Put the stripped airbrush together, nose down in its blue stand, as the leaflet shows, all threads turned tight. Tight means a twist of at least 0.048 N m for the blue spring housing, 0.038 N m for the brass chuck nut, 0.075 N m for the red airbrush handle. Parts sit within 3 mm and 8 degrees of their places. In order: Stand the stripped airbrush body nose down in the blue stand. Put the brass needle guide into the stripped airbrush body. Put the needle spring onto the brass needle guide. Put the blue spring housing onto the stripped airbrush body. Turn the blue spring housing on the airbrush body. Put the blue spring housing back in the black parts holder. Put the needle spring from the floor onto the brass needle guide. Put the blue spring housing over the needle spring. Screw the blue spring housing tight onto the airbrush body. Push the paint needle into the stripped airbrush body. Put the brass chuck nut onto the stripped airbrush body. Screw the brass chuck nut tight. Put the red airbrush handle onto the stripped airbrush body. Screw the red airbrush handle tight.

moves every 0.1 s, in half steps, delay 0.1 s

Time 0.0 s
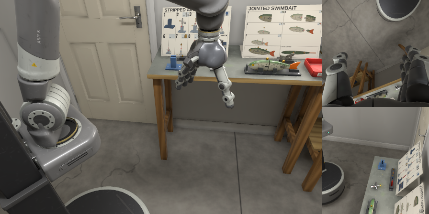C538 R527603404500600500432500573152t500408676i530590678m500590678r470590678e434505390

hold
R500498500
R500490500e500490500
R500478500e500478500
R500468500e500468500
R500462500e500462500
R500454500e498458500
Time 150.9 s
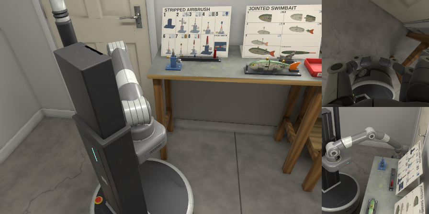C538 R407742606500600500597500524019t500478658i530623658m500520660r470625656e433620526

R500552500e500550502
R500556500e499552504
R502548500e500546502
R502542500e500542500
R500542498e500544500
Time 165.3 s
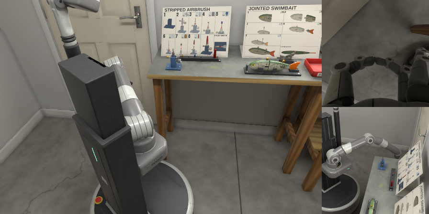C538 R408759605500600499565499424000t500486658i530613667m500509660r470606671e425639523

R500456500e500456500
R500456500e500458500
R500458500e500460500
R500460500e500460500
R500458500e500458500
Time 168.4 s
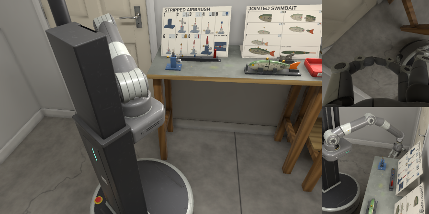C538 R408705605500600499565499424000t500486658i530613667m500509660r470606671e425585523

R500460500e500460500
R500458500e500458500
R500456500e500456500
R500454500e500454498
R500458498e500456500
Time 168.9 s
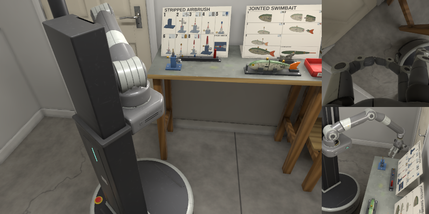C538 R408693605500600499565499424000t500486658i530613667m500509660r470606671e425573523

R500456500e500456500
R502454500e500456500
R502456500e500456500
R500456498e500456500
R500454500e500456500
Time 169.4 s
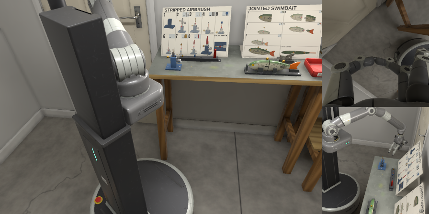C538 R408682605500600499565499424000t500486658i530613667m500509660r470606671e425560523

R500454500e500456500
R500458500e500458500
R500458500e500458500
R500456500e500456500
R500456498e500456500
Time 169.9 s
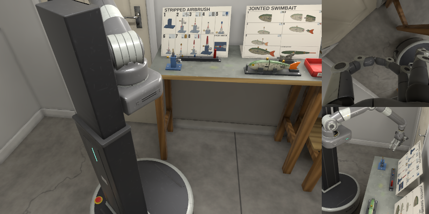C538 R408668605500600499565499424000t500486658i530613667m500509660r470606671e425548523

R500458498e500458500
R500458500e500458500
R500456500e500456500
R500454500e500456500
R500456500e500456500
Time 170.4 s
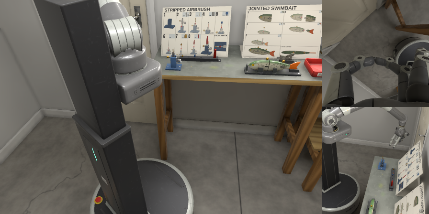C538 R408656605500600499565499424000t500486658i530613667m500509660r470606671e425536523

R500456500e500456500
R500456500e500456500
R500454500e500456500
R500454498e500456498
R500460498e500460500
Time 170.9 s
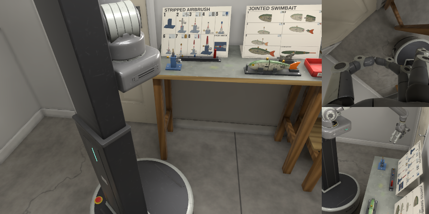C538 R408644605500600499565499424000t500486658i530613667m500509660r470606671e425524523

R500466500e500464502
R502470500e499466504
R502476500e500472502
R500480500e500480500
R500486500e500486498
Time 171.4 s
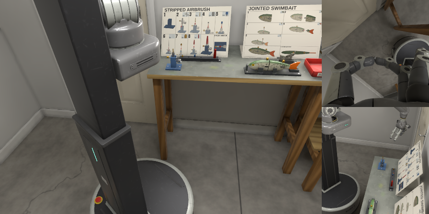C538 R408636605500600499565499424000t500486658i530613667m500509660r470606671e425514524

R500492500
hold
hold
hold
R511494492
R525488482
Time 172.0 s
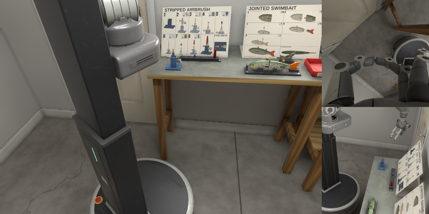C538 R408635605500600499565499424000t500486658i530613667m500509660r470606671e425513524

R543480468
R561474459
R577468449
R586466441
R589464437
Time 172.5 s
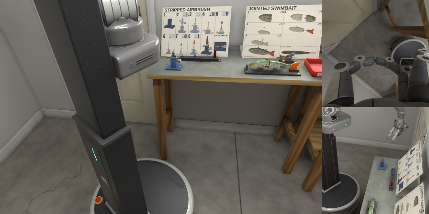C538 R422629596500600500565500424000t500486658i530613667m500509660r470606671e431498519

R589464439
R588468443
R588472445498502500500
R591480447498504500500
R599486449498506500500
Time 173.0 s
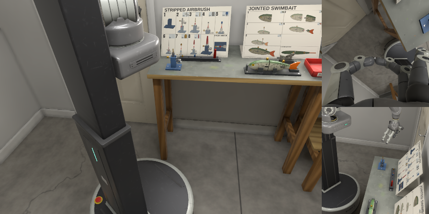C538 R446620579500600500565500424000t500486658i530613667m500509660r470606671e443480511

R605490452498508500500
R604492454498508500500
R600494453498508500500
R598494457500508500500
R600496457500508500500e557486483
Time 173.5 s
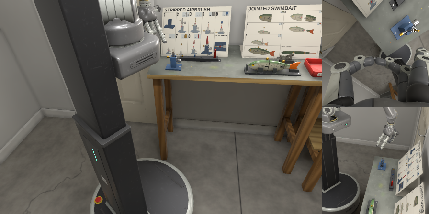C538 R474618566499600500559500420000t500486658i530613667m500509660r470606671e457472505

R600496455500506500500e557488485
R589500461500506500500e546494489
R574506469e539502496
R556514478498502498500e532508503
R543520486498502498500
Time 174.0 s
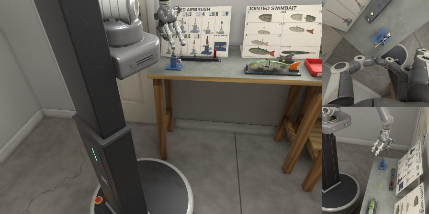C538 R499618555499600500555501416000t500486658i530613667m500509660r470606671e472470502

R527520494
R514518498
R504512499
R502508498
R500504500
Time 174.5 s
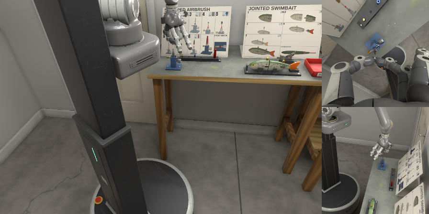C538 R506623553500600500554500416000t500486658i530613667m500509660r470606671e476473504

R500502500
hold
hold
R500500500
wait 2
R500502500
R500506500502500500500
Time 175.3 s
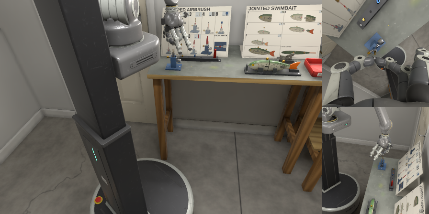C538 R506623553500600500554500416000t500486658i530613667m500509660r470606671e476473505

R500510500502500498500
R500512498
R500514498502500498500
R500514498502500498500
R500510498
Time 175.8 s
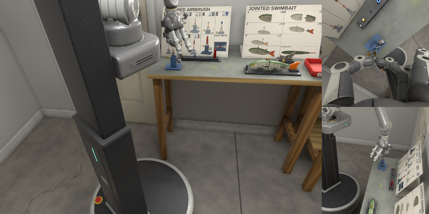C538 R506626553501600501554500416000t500486658i530613667m500509660r470606671e477475506

R500508500
R500508500
R500510500
R500508500
R500506500
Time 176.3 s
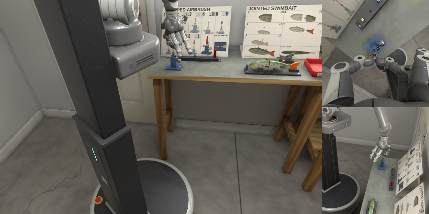C538 R506629553501600501554500416000t500486658i530613667m500509660r470606671e477476507

hold
R500502500
hold
hold
hold
Rt500501499m500499499
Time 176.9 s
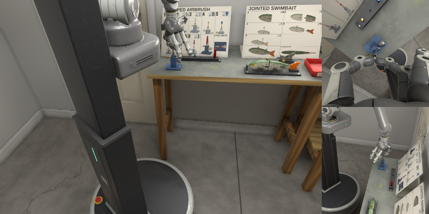C538 R506630553501600502554501416000t500486658i530613667m500509660r470606671e478477508

Rt500500499m500499500
Rt500498500m500502500
Rt500497500m500503500
Rt500495500m500506500r500501499
Ri500506495m500507500r500510494
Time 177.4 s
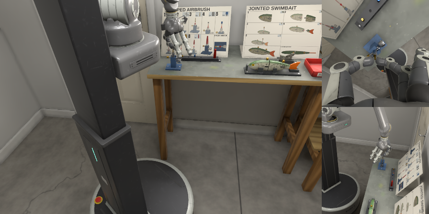C538 R506630553501600502554501416004t500484657i530613667m500511660r470605671e478477508

Rt500497500i500508494r500514490
Ri500508493r500514490
Ri500506495r500505495
Ri500505496m500501500r500509492
Rr500505496
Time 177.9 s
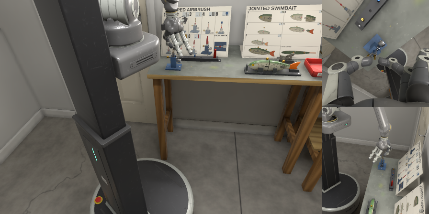C538 R506630553501600502554501416014t500480657i530621661m500517660r470618663e478477508

Rr500503497
Rr500505496
hold
hold
R502496500r500501499
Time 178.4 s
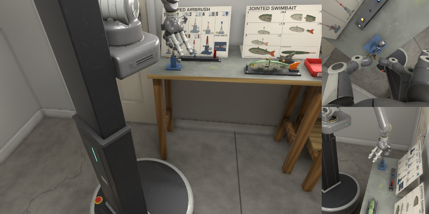C538 R506630553501600502554501416015t500480657i530623659m500518660r470624657e478477508

R508494503t500498500m500502500
R520498511500502498500
R535506522
R552520532498504500500
R568532541496506501500
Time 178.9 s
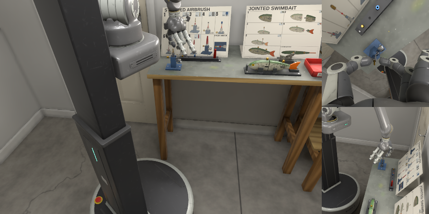C538 R512630556502600501553500415018t500478657i530623659m500520660r470625657e479479509

R576540546496506501500
R577544549498504500500
R578544547498504500500
R574542544498506500500
R555536535
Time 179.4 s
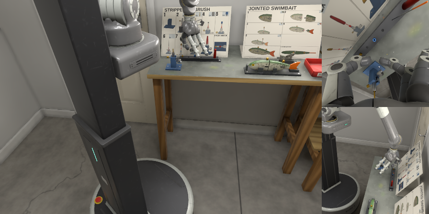C538 R533642569501600497549497413018t500478657i530623659m500520660r470625657e489497519

R535528522500502498500
R517516511
R506510503
R502506500
R500504500
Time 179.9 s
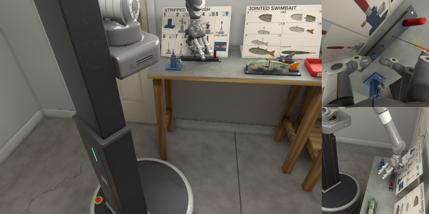C538 R540648573502600496547496412018t500478657i530623659m500520660r470625657e494508522

hold
hold
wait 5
R500502498
R500506500
R500512500
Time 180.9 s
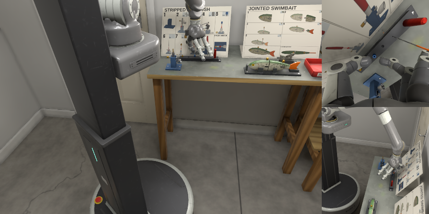C538 R540648573502600496547496412018t500478657i530623659m500520660r470625657e494509522

R500516500
R500518500
R500520500
R500516500
R500510500
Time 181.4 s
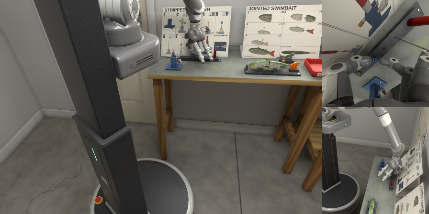C538 R539653573502600496547496412018t500478657i530623659m500520660r470625657e495512523

R500504500
hold
hold
Rt500506500m500495500
hold
Rm500495500
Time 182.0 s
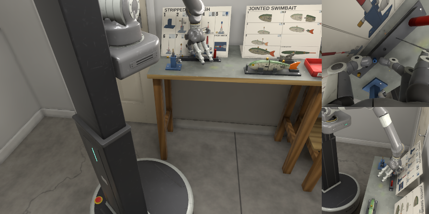C538 R539654574502600496547496412014t500480657i530623659m500518660r470625657e495513524

Rt500503500m500495500
Rt500503500m500495500
Rt500499500m500498499r500499501
Rt500501498i500499501m500496497r500494505
Rt500503497i500494505m500494495r500493506
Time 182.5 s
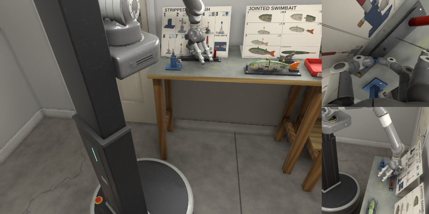C538 R539654574502600497547496412007t500483658i530623659m500514660r470624657e495513524

Ri500491507m500495496r500492506
Rt500505498i500491507m500494498r500492506
Ri500492506r500492506
Ri500492505r500492505
Ri500494504m500493497r500492505
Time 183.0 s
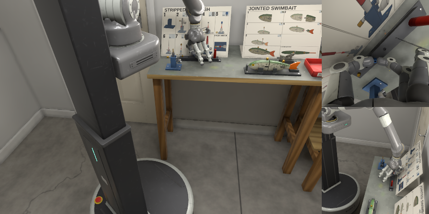C538 R539654574502600497547496412005t500484657i530611668m500513660r470612667e495513524

Ri500495503r500492505
R500496500i500494503r500492505
R500484500i500496502r500492505
R500468500i500496502r500493503
R500448500i500495502r500496502
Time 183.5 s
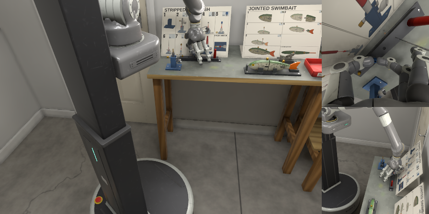C538 R539652574502600497547496412005t500484657i530602673m500513660r470600674e495512523

R500426498e495448481
R500410498i500496502r500498501
R500404500498498502500i500496502
R496412499498484502500
R490430496498466500500
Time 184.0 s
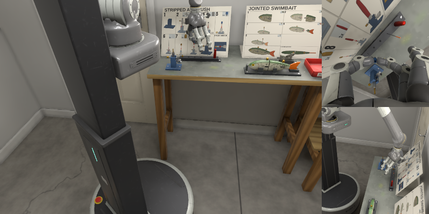C538 R539630573502600497549496413005t500484657i530596676m500513660r470596676e492497518

R485454490498446500500
R481476489498424502500
R482492487498412500500
R480500487500406500500
R476500486500404500500
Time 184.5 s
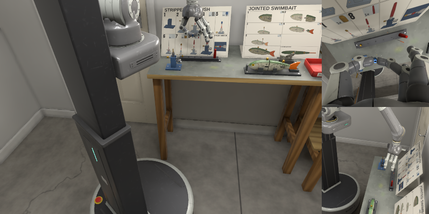C538 R535621571505600498592495462005t500484657i530595677m500513660r470595676e492486511

R478498486498404500500
R478500484498404500500
R478500484500406500500
R478500484500406502500
R478498486500404502500e538490465
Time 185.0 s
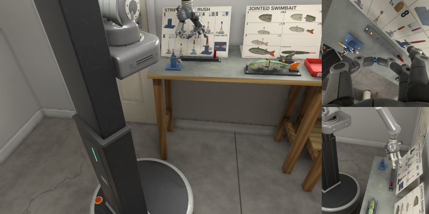C538 R529621567505600502585494552005t500484657i530595677m500513660r470595676e497481503

R478500486502404500500e540492466
R478500484502404500500
R478500484500404500500
R480500487500404500500
R480500487500404502500
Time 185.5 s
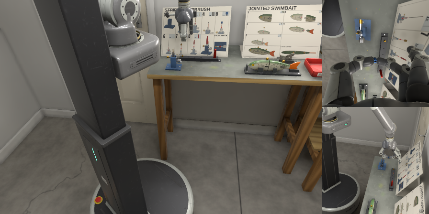C538 R522621563501600506509494599005t500484657i530595677m500513660r470595676e507479495

R480500487502404502500
R478502484502406502500
R478500486500404502500
R478500488500404502500
R478502486500404502500
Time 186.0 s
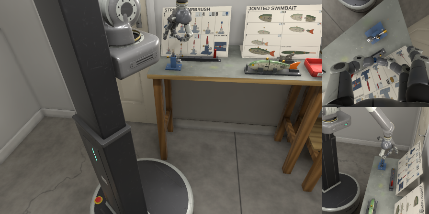C538 R516621559494600505425493566005t500484657i530595677m500513660r470595676e517481487

R478500486500404502500
R480500487500404502500
R478500486500404502500
R478500488500404502500
R478502488500408500500
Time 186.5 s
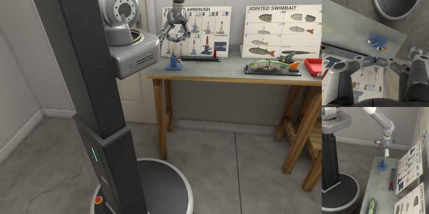C538 R510621555491600498403491479005t500484657i530595677m500513660r470595676e524485484

R480502489500416500500
R483502491500432502500e508512501
R489506494500454502500e508512501
R495510495500476500500e505510505
R496510499500490500500
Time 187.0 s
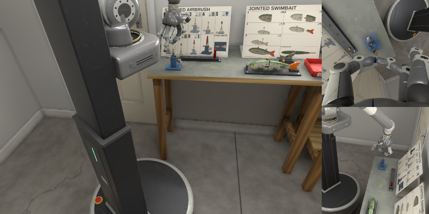C538 R506622553494600493434491425005t500484657i530595677m500513660r470595676e526488485

R498506500
R500504500
hold
hold
hold
hold
